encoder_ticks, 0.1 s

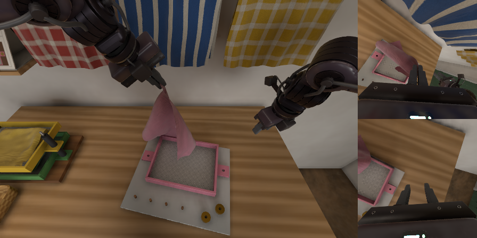R joints 129 63 -122 118 -76 5 -58, 474 -284 181, 26 0 -97, 34 -94 9, 36. L joints 130 45 -98 113 -63 20 12, 491 49 352, 36 -44 -82, 25 -81 54, 2. Torso joints 683. Base. Head 0 47. Camera 135 -1 594, 68 0 -73, 0 -100 0
3518,2767,662,3394,1184,2102,1390,36,3525,2557,935,3339,1328,2276,2181,2,683,0,0,2048,2048,2582

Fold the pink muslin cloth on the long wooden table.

3521,2767,661,3389,1173,2117,1366,36,3535,2552,952,3333,1351,2283,2111,0,683,0,0,2048,2048,2583
